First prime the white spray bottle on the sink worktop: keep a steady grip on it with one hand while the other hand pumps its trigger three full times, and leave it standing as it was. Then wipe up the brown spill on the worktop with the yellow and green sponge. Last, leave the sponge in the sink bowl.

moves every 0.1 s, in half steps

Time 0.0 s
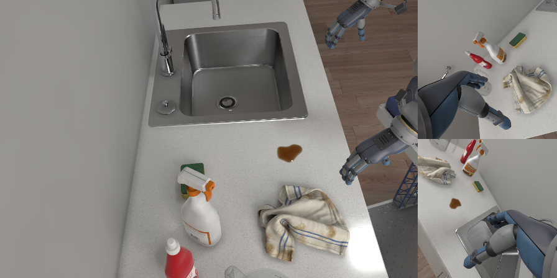C549 R588677490500600500403500474081t513490603i518589604m503590605r489590602e689609482 L572677375500600500597500526080t513510603i518411604m503411605r489410602e670600401

R503498501 L503498501
R498500495501500502500 L498500501503500501500
R489500485500502504500 L492502497505502502500
R472504466501504508500 L482508495508502503500
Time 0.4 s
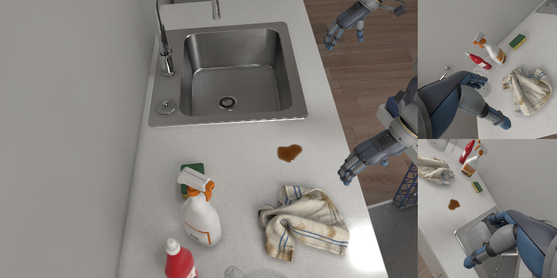C549 R586677488498600500403498475081t513490603i518589604m503590605r489590602e688608482 L571678374499600503597501525080t513510603i518411604m503411605r489410602e669600401

R453506448501508513500 L473514494513504505500
R441506434501510517500 L466518493518504507500
R433508427500510520500 L459518492521504508500
R429508422497512519500 L454520490522504510500
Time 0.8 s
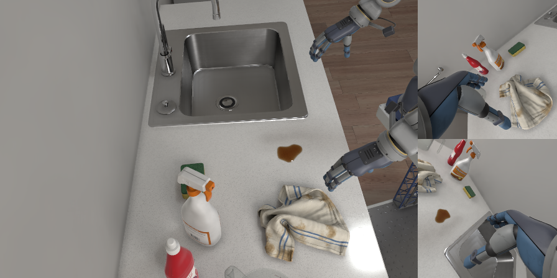C549 R572679474486599501403487482081t513490603i518589604m503590605r489590602e680605478 L562682373494599516597502523080t513510603i518411604m503411605r489410602e660601398

R429510422495512518500 L449522488523504512500
R429510422493512518500 L449524488525504511500
R429508422491512519500 L447524488525502511500
R430508424488514518500 L448524490525500511500
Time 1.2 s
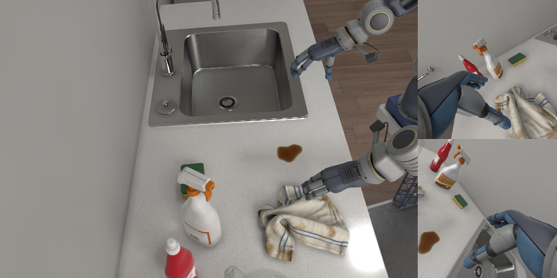C549 R556681457474596498404474492081t513490603i518589604m503590605r489590602e664601470 L550687371488594533598505522080t513510603i518411604m503411605r489410602e646604391

R430508424485514515500 L449526489525498513500
R429508422482512514500 L449526489525498513500
R430508419480512513500 L449524489525498511500
R431508421475512513500 L449524489525496511500
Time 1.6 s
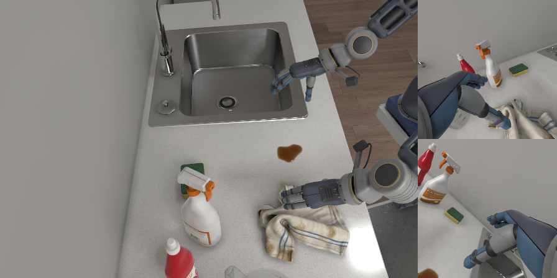C549 R540683441464592488407464506081t513490603i518589604m503590605r489590602e646601465 L539693369480585549597509524080t513510603i518411604m503411605r489410602e634610383

R430508424470514511500 L449526489525494511500
R434506429467512510500 L451524489525492511500
R439506435465512509500 L452524490523490512500
R445506445464510507500 L455524491523490512500
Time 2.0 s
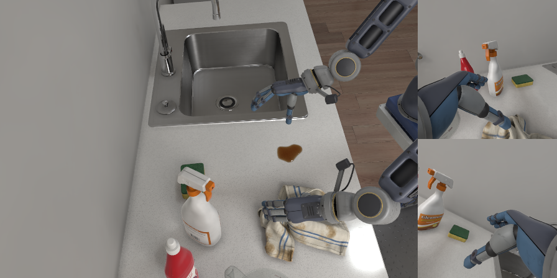C549 R525685425456585470411462524081t513490603i518589604m503590605r489590602e627604464 L528698367470573562594512532080t513510603i518411604m503411605r489410602e625618375

R450508452465508504500 L455524491523488512500
R457506456464508503500 L454524490523488512500
R460506459464508503500 L455522491522488510500
R463506461464506503500 L457522492522486510500
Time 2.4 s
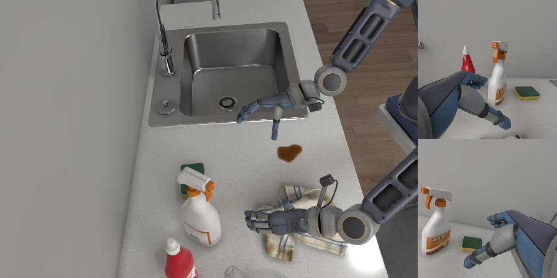C549 R515687415452574452413468538081t513490603i518589604m503590605r489590602e614609464 L517703365459559570590513542080t513510603i518411604m503411605r489410602e617627369

R464506463462506503500e441532515 L460522494521484508500
R463504466462506503500e440534518 L462522493519482509500
R463506466463506501500e442536512 L461518495519482509500
R464506463463506501500e444540507 L463518495519482509500
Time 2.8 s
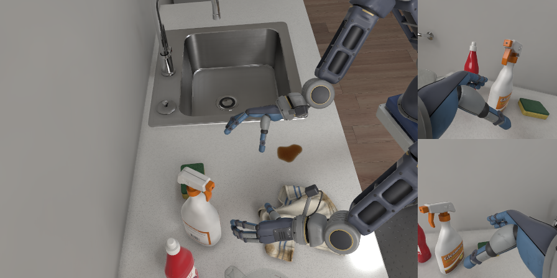C549 R508687408449560438415478548081t513490603i518589604m503590605r489590602e602616467 L509707364448547571584511553080t513510603i518411604m503411605r489410602e610635365

R465506461464506503500e444544507 L464518494518482507500
R464506463464506503500 L465520496518482507500
R464508463463506501500 L463518496518482507500
R464508463463506501500 L465518496518482507500
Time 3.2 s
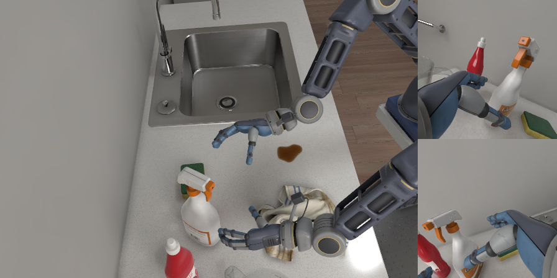C549 R498689398445538426418493557081t513490603i518589604m503590605r489590602e591626468 L499712363436533569575506566080t513510603i518411604m503411605r489410602e605642364

R465506461464506503500 L467516495516482506500
R466506462466506502500 L472514497514484507500
R470506465468506501500 L476512500513486505500
R477504473475504502500 L481510497511488504500
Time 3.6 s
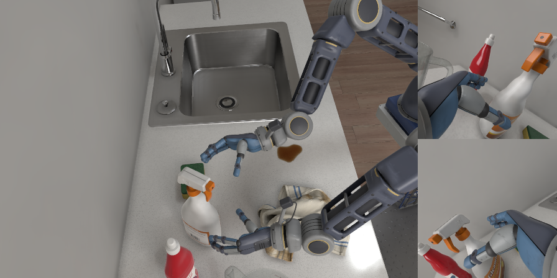C549 R491690390441519421421507561081t513490603i518589604m503590605r489590602e581637466 L493715362427523564566501575080t513510603i518411604m503411605r489410602e600649365

R484502483483502501500 L488506497508492503500
R492500492489502500500 L494502501
L499498503503498501500
hold
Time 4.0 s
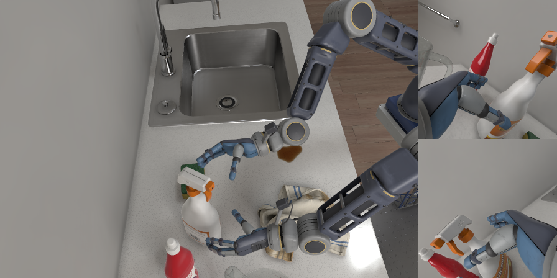C549 R489690389440514421421511561081t513490603i518589604m503590605r489590602e578641465 L491716361425520563564500577080t513510603i518411604m503411605r489410602e599651365

hold
hold
hold
hold
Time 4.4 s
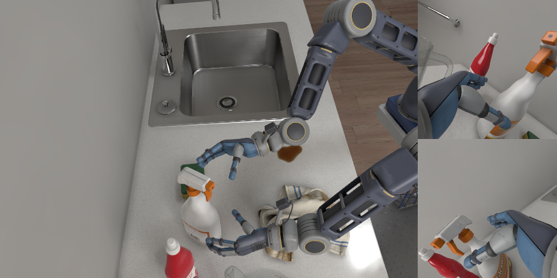C549 R489690389440514421421511561081t513490603i518589604m503590605r489590602e578641465 L491716361425520563564500577080t513510603i518411604m503411605r489410602e599651365

R504494500 L504494500
hold
hold
hold
